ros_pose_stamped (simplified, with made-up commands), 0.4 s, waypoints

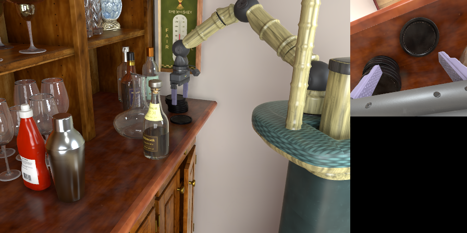R 538 313 92, 0 1 -100, -75 66 0, 110. Camera -821 743 540, 90 -27 -35, -29 -96 1
pose: {position: {x: 0.5376, y: 0.3128, z: 0.0921}, orientation: {x: -0.412, y: 0.911, z: 0.002, w: 0.002}}
gripper: {position: 0.1100}

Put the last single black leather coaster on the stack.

pose: {position: {x: 0.4984, y: 0.3175, z: 0.0362}, orientation: {x: -0.413, y: 0.911, z: 0.004, w: 0.001}}
